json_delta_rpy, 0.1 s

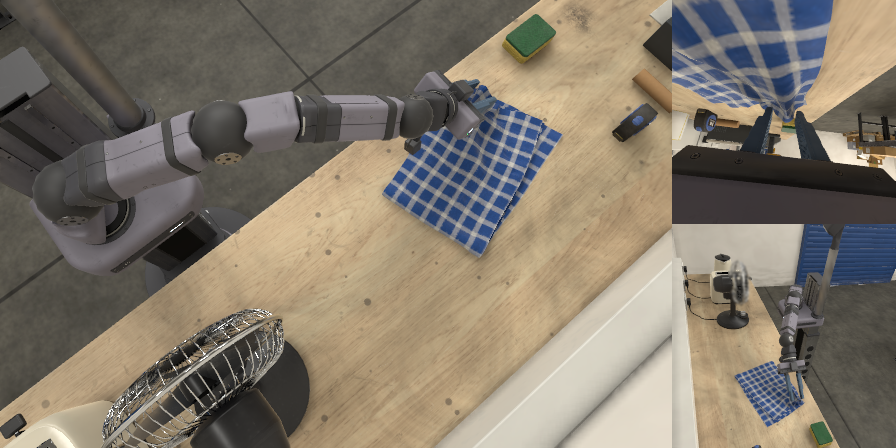R 327 733 39, 1 80 -60, -100 2 0, 40. Camera 536 183 926, -20 16 -97, 63 78 0

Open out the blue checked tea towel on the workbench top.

{"arm": {"position": {"x": -0.4, "y": 0.7, "z": 0.2}, "rotation": {"roll": -0.1, "pitch": -0.2, "yaw": -0.5}}}
